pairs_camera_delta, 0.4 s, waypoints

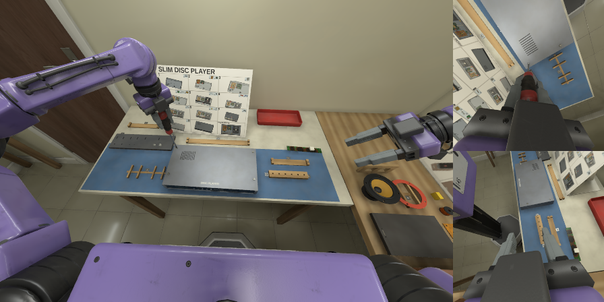R 344 1 401, -70 36 61, 7 -82 57, 55. L -220 -104 539, 0 57 82, -72 57 -40, 30. Base. Head 2 55. Camera 589, 0 -57 -82

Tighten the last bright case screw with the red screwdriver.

R: position x=+0 y=+0 z=+1 | L: position x=+0 y=-7 z=-25 rotation rx=+0.1 ry=-9.8 rz=-15.0 grip=-9 | base forward=+0 left=+0 turn_left=+0.0
